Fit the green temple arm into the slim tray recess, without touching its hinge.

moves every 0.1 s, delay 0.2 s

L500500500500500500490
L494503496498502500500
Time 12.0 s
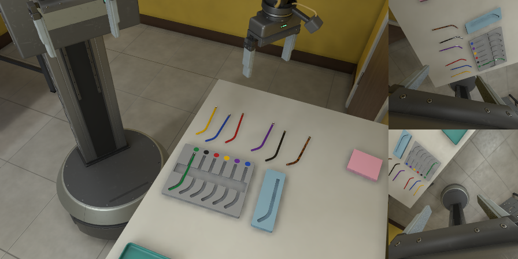C547 R450581382500600500416500446110e384496405 L543615411500600500416500446110e540532472

L485508489496506500473
L476515482494511499500
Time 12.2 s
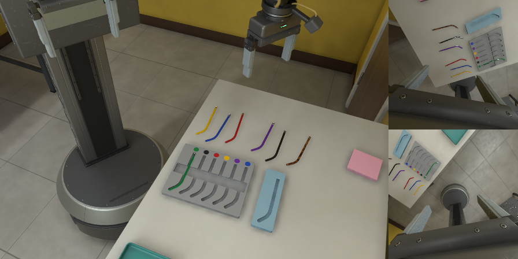C547 R450582382500600500416500446110e384496405 L542615411500600499416500446102e541532472

L468521476492514499480
L463524472491516499500
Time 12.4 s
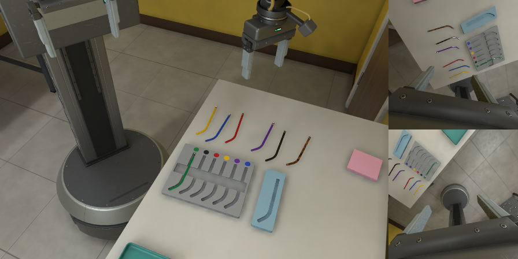C547 R450581382500600500416500446110e384496405 L538618407500600495412498452083e541534471

L462525472490516499481e499512484
L463526473490516499500e498513483
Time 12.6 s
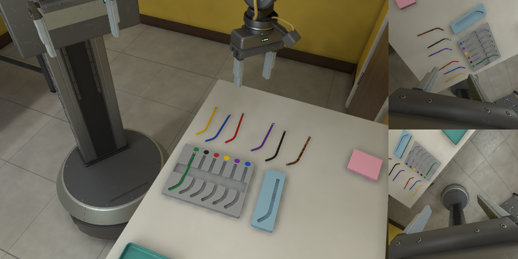C547 R450581382500600500416500446110e384496405 L530623402500599489407496463067e541537468

L463527474489516499480e498516481
L464529474489517499500e498520480
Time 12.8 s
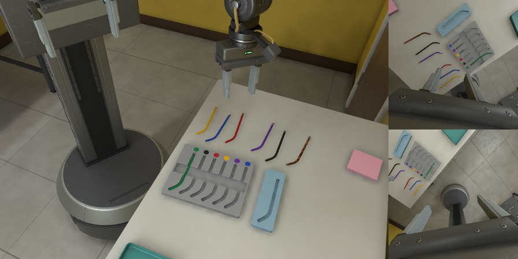C547 R450582382500600500416500446110e384496405 L523628396500598482404495474050e541539464

L464530474490517499482e498522479
L466533475490516499500e497525478
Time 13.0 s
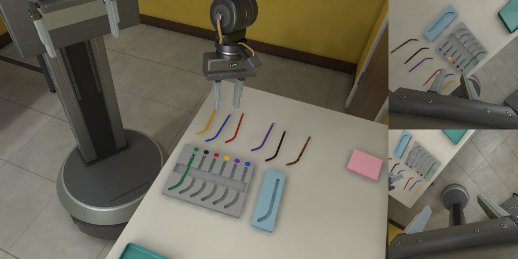C547 R450581382500600500416500446110e384496405 L515634391498597475401494486033e540543460

L468534476490516499500e498527479
L471537478490517499500e499531481
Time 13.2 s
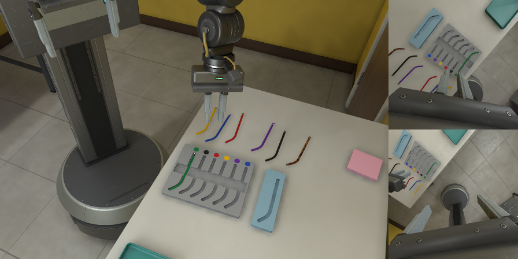C547 R450581382500600500416500446110e384497405 L508641385496595469400495497018e539548455

L473539480490517500500e500535483
L478541484490515499500e501537486
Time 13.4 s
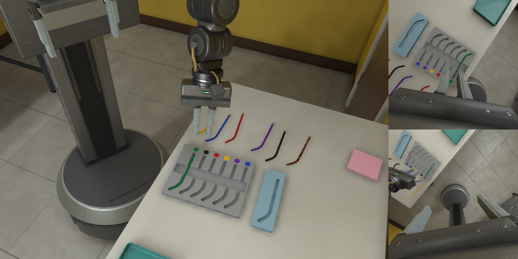C547 R450581382500600500416500446110e384496405 L502648381492593464401495509018e539554451

L484538488491513499500e503536491
L491533493492511499500e505531497
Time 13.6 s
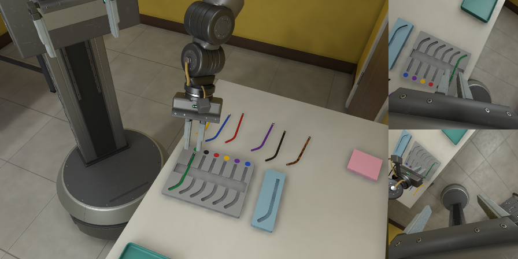C547 R450581382500600500416500446110e384496405 L497656377488590459402497521018e539561448

L495526497494509500500e505525500
L499516499496506500500
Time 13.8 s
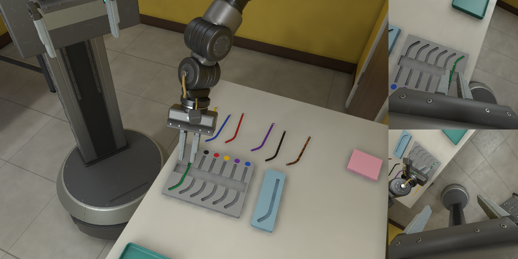C547 R450582382500600500416500446110e384496405 L495663375485588455404499529018e539568446

L501508500
L501502500
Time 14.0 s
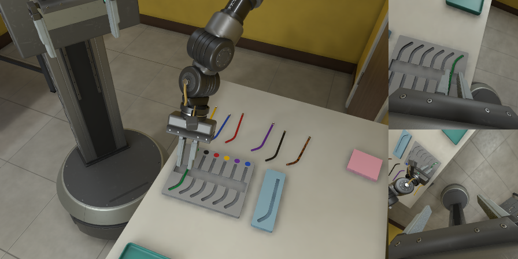C547 R450582382500600500416500446110e384496405 L494667375483587453406499533018e540571447

hold
hold
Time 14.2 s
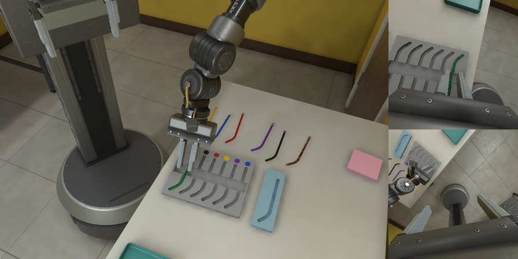C547 R450582382500600500416500446110e384496405 L494668375483587453406500534018e540572447

L500506500
L500511500
L500512500
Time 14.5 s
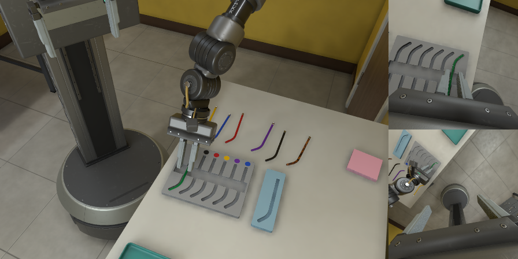C547 R450581382500600500416500446110e384496405 L494668375483586453406500534018e540573447

L500509500
L499506500
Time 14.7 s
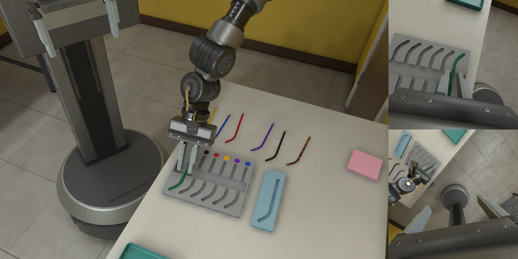C547 R450582382500600500416500446110e384496405 L494671375483587453406500534018e540575446

L499503500
hold
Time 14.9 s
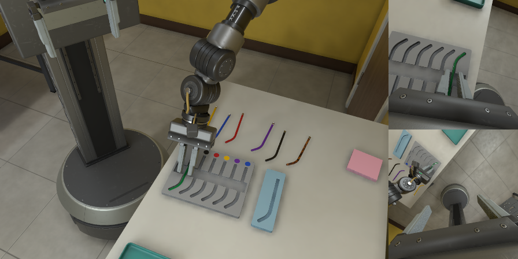C547 R450582382500600500416500446110e384496405 L494672375483587453406500534018e540576446

hold
L501500500500500499495
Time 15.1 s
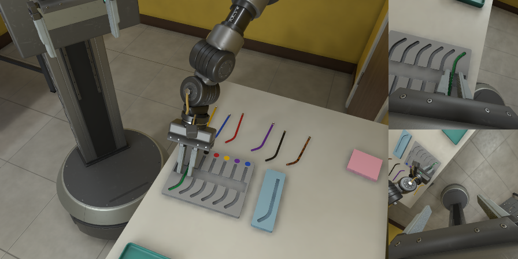C547 R450581382500600500416500446110e384496405 L494673375483587453406500534018e540576446

hold
L500500500500500500500
L499500500500500500496
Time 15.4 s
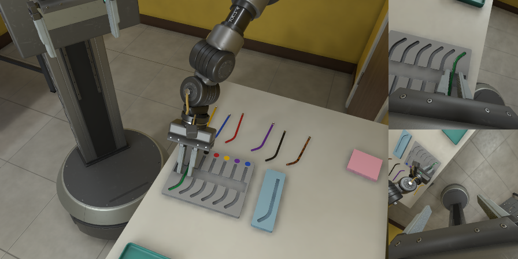C547 R450582382500600500416500446110e384496405 L494673375483587453406500534018e540576446

L500500500500500500496
L500499500500500500497
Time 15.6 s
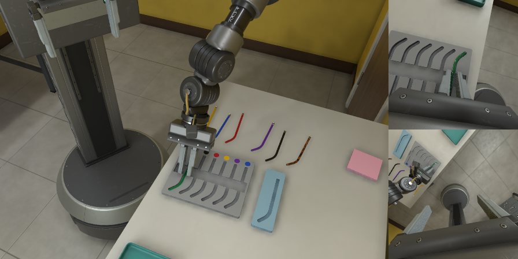C547 R450582382500600500416500446110e384496405 L494673375483587453406500534010e540576446

hold
L500500500500500500497
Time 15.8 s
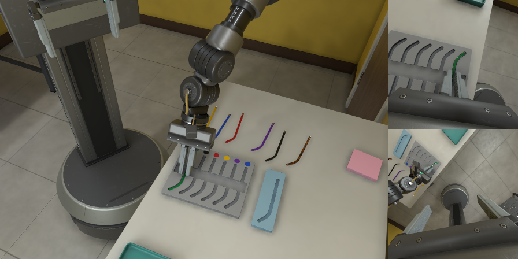C547 R450582382500600500416500446110e384496405 L494673375483587453406500534006e540576446

hold
hold
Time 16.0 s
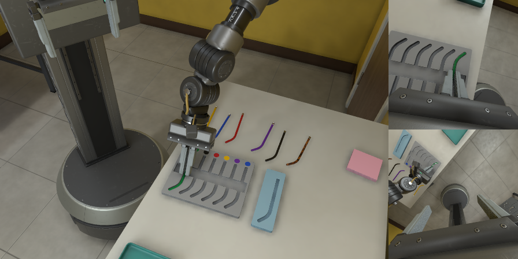C547 R450582382500600500416500446110e384496405 L494672375483587453406500534005e540576446

L500500500500500500505
hold
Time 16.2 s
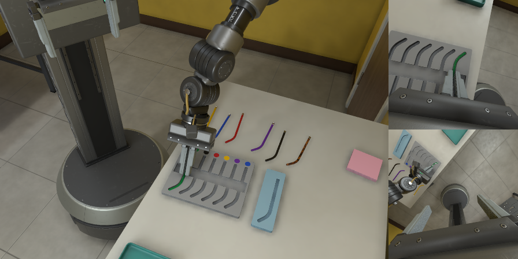C547 R450582382500600500416500446110e384496405 L494673375483587453406500534005e540576446

hold
hold
hold
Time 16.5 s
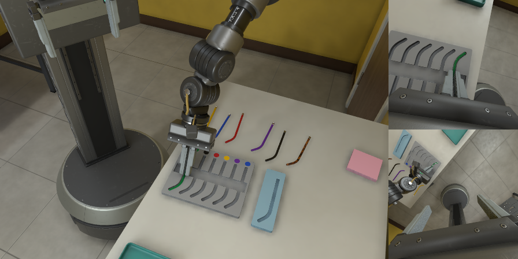C547 R450582382500600500416500446110e384496405 L494673375483587453406500534005e540576446

hold
L500496500
L500492500
L500487500
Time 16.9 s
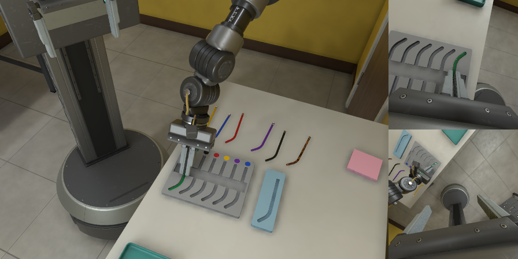C547 R450582382500600500416500446110e384496405 L494673375483587453406500534005e540576446

L502483500e500486502
L514481495e502484505
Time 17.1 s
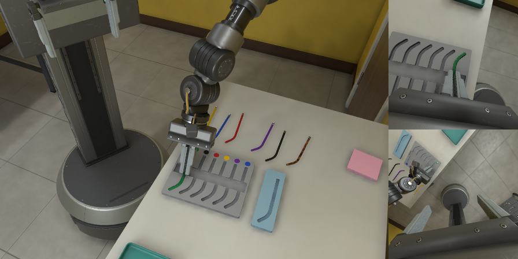C547 R450582382500600500416500446110e384496405 L494671375483587453406500534005e540574446

L529481489e506486510
L544485484e508492512
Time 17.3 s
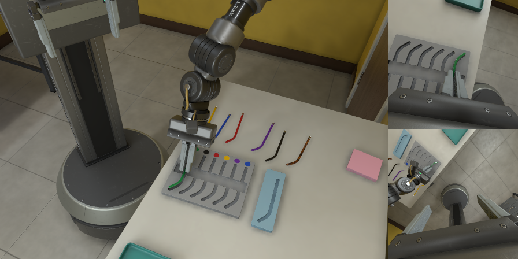C547 R450582382500600500416500446110e384496405 L495667375483587453406500534005e541571447

L552490480500501500500e507497510
L556494479e505503506
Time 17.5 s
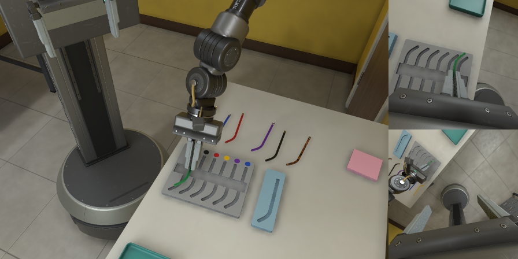C547 R450581382500600500416500446110e384496405 L502663372483587453406500534005e542569450

L554497479e502507501
L555500479e501516498
